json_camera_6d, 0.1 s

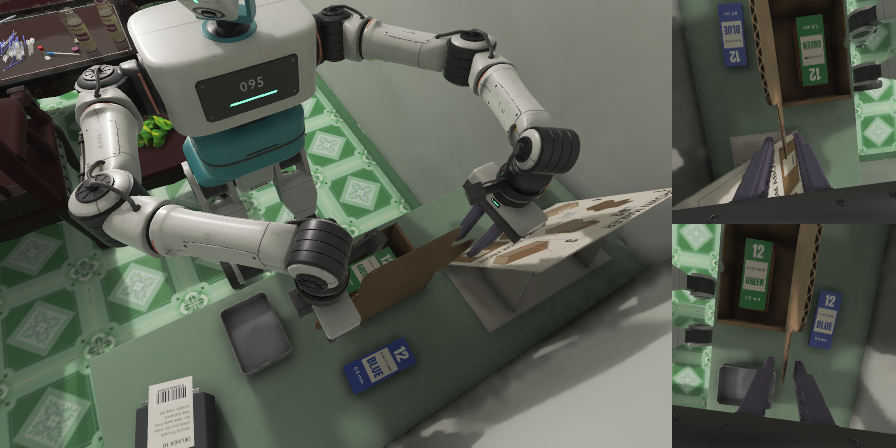R -18 162 604, 0 50 87, 47 77 -44, 30. L 261 39 692, -10 53 84, -49 -76 43, 30. Base. Camera 792, 5 -52 -86
{"right": {"position": [-0.018, 0.162, 0.604], "rotation": [0.885, -0.403, 0.234, 0.466, 0.769, -0.438], "gripper": 0.030}, "left": {"position": [0.261, 0.039, 0.692], "rotation": [-0.867, 0.370, -0.334, -0.489, -0.760, 0.427], "gripper": 0.030}, "base": [0.000, 0.000, 0.000]}

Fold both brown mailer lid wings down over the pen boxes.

{"right": {"position": [-0.018, 0.161, 0.603], "rotation": [0.885, -0.403, 0.234, 0.466, 0.769, -0.438], "gripper": 0.000}, "left": {"position": [0.261, 0.039, 0.692], "rotation": [-0.867, 0.370, -0.334, -0.489, -0.760, 0.428], "gripper": 0.000}, "base": [0.000, 0.000, 0.000]}
